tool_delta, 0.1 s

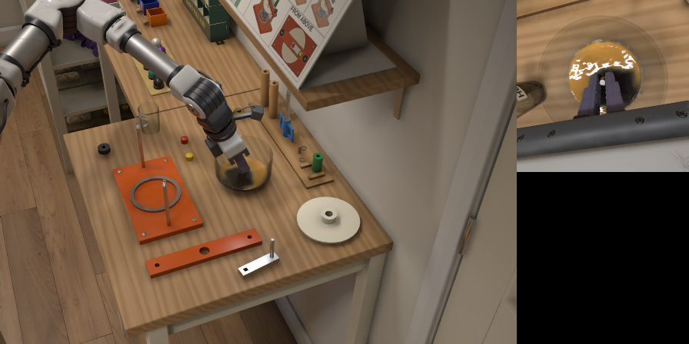R -20 980 1108, 34 93 15, 41 0 -91, 9. Base. Camera 1028, 1 67 74, 100 -2 0

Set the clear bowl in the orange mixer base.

R500500500500500500491
